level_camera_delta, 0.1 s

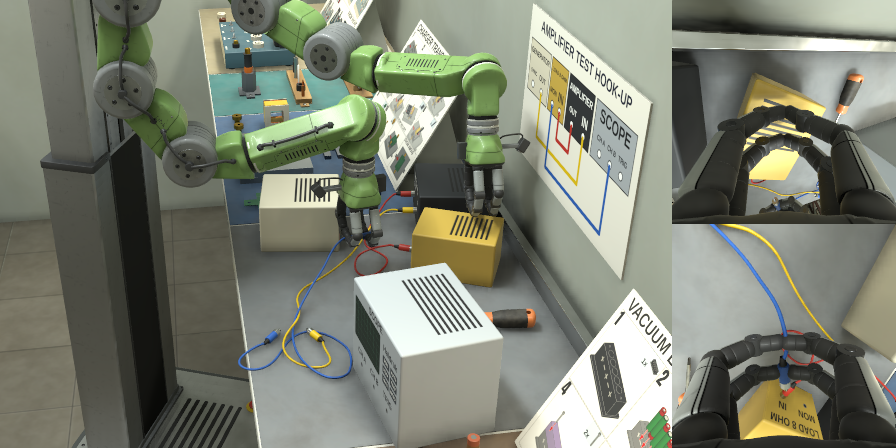R 41 936 1603, 0 100 -1, -33 1 95, 0, tips 19 -6 129, 18 4 129, -18 10 128, -18 -11 129. L 282 888 1639, 4 96 -29, 12 -29 -95, 0, tips 18 6 143, 18 -4 143, -18 -4 142, -18 5 142. Base. Camera 1014, 0 49 87, 100 0 0

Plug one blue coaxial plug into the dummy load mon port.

R514500534501536499500t500517487i500475480m500475483r500525481 L500500500500500500500t500497497i500508496m500507497r500493497 B500500500
